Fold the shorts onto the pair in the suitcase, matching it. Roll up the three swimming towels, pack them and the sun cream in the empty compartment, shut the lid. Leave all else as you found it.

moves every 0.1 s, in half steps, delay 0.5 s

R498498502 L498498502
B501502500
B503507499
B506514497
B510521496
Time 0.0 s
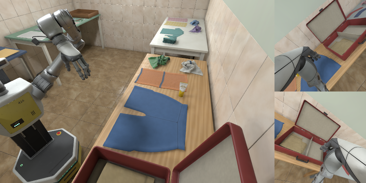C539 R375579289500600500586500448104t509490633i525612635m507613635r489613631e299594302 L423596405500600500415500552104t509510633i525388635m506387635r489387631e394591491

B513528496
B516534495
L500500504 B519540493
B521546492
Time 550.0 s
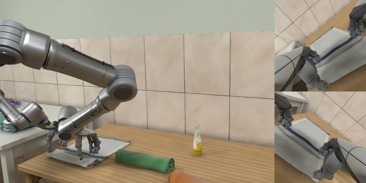C511 R435632585500600500554500584066t512510634i525592636m506592635r489593632e484541516 L396632611500600500447500415073t511493634i525405635m507404635r488404632e306548622

R491500486502500499500t501509500i500489500m500489500r500489500 L494500489502500499500t502489500i500511500m500511500r500511500
R490502485504500499500t502509500i500489500m500489500r500489500 L493502486503500497500t502490500i500511500m500511500r500511500
R489502483503500497500t502509500i500489500m500490500 L490502485503500497500t501491500i500511500m500511500r500511500
R489502483503500497500t501509500i500494500m500495500r500494500 L490504485504502499500t501492500i500504500m500505500r500506500
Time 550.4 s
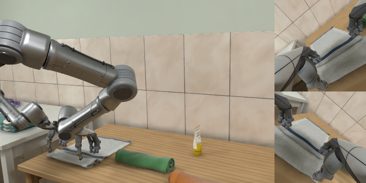C511 R435632585500600500554500584067t512510634i525593636m506592635r489593632e484541516 L395632610500600500447500415069t512491634i525407635m507406635r488405632e306548622

R491502486504500499500t501504500i500496500m500496500r500496500e497508499 L491504486504502499500t500498500i500504500m500505500r500506500
R491506486504502499500t500500499m500499500e496508501 L493506488504500499500t500498500
R493506488t500505498i500495499m500497499e495510498 L494506489503500497500t500497500i500503500m500502500
R493506488503500497500t500502500i500499500m500499500e496510495 L494506489503500497500t501486497i499508498m500504499
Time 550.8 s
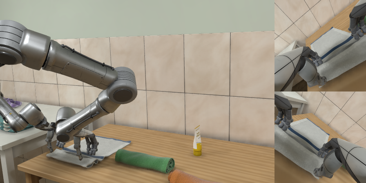C511 R434632583501600502554498584042t514521635i525579636m506579635r489579632e484543514 L394632608502600502447502415042t514478634i525421635m507420635r488418632e305550621

R494506489 L495506491504500499500t500499500i500501500m500500501
R495506493504500499500m500501500 L496506495504500499500i500498500m500499500
R496506495504502499500 L497506497504502499500i501496501
R499506496 L499508496
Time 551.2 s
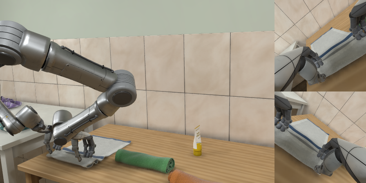C511 R432633580502600504554495584028t515528635i525573636m506572635r489573632e484545513 L393633606503600504446505416029t515472634i525427635m507427635r488426632e304553620

R499508498501500497500 L499508498
R497510499 L497508499
R497510499 L497510499e504502500
R499510498 L499512498e506502500
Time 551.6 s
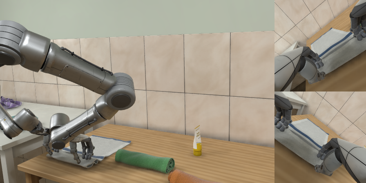C511 R431635578504600507554492584025t515530634i525571636m506571635r489572632e483547512 L392635604504600507446508416022t516468634i524430635m507429636r489428632e303555618

R499512498 L499512498e503504497
R499512498 L499510498e502506495
R499510498 L499508498e501504497
R499506498 L499504498e502502499
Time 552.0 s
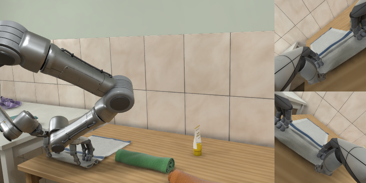C511 R431637578506600508554490583026t515529634i525571636m506572635r489572632e481550512 L392637604505600508446509417026t515470634i525428635m507428635r489428632e303556618

R499504498 L499504498e502502499
R499504498 Le502502499
Rm500500501 Lm500500501
Ri500501500 Li499500500
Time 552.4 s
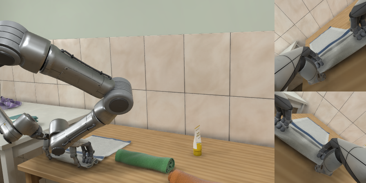C511 R431640578506600508554490583026t515529634i525571636m506572635r489572632e481551511 L392640604505600508446509417026t515470634i525428635m507428635r489428632e304557617

hold
Rt500503500i500497500m500498500r500497500 L500502500499500498500t500498500i500501500m500502500r500503500
R500502500504500499500t501505500i500495500m500495500r500494500 L498502501503500497500t501495500i500504500m500505500r500506500
R501502502507500497500t501505500i500495500m500495500 L499502503507500495500m500505500
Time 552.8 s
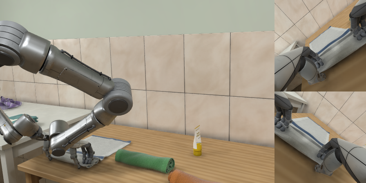C511 R431641578506600508554490583026t515529634i525571636m506572635r489572632e480552511 L392641604505600508446509417026t515470634i525428635m506428635r489428632e304557617

R501502502507500495500t501505500i500494500m500495500r500494500 L501502502507500495500t501496500i500504500m500505500r500506500
R500502500507500495500t501504500i500494500m500495500r500494500 L501502502507498495500t501497500i500504500m500505500r500506500
R501502502507500495500t501504500i500494500m500495500r500494500 L501502502509498495500t501497500i500504500m500505500r500506500
R501502502509500495500t501505500i500493499m500495500r500494500 L501502502509500495500t501497500i500504500m500505500r500506499
R501502502509500495500t501504500i500493499m500495500r500494500 L501502502507500495500t501496500i500504500m500505500r500506499
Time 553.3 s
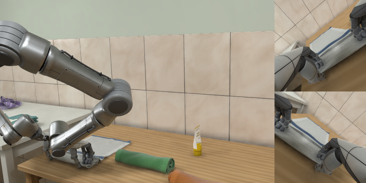C511 R431641578506599509554489583021t515532634i525569636m506570635r489570632e480552511 L392641605506599509446511417022t515469634i525430635m506430635r489431632e303558616

R501502502507500495500t501505500i500494500m500495500r500494499e493504505 L501502504507500495500i500504500m500505500r500506500
Rt501505500i500494500m500495500r500494499 Lt501496500i500504500m500505500r500505500
R501504502502500499500t501506500i500493499m500494500r500495500 L499504503504500499500t501495500i500505500m500505500r500505500
R501504502502500499500t500503499i500493498m500494499 L498504501t501494500i500505500m500506500r500504500
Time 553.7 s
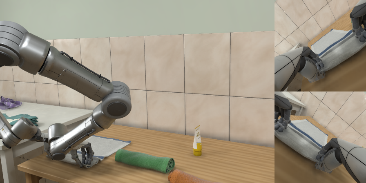C511 R432641579510598516554481582008t516538634i525562636m506563635r489561632e479554510 L393641606511598516447519417011t516464634i525436635m506437635r489439632e303560615

Ri499496499m500493499r500498500 Lt500498499i500506499m500507499
Rt502516495i497491497m500495497 Li500508499m500503499
Rt504532488i495484493m499492495 Li499508498
Rt507546477i493476488m499488492 Lt501495499i499504499m500504498
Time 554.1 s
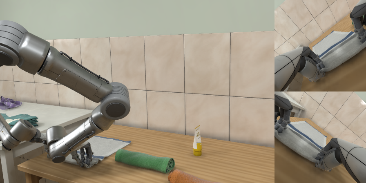C511 R432641580513597520553476581002t517539635i525557637m506559636r489554631e478555510 L393641606513597520447524418006t516463635i525439636m507442636r489445632e303561614

Rt507547474i493474486m499486492 Lt503478493i497510495m499509496
Rt507546474 Lt505463484i495518491m499513493
Rt507545475 Lt506454476i494524487m498516491
Rt506545475i492474487 Lt506456477
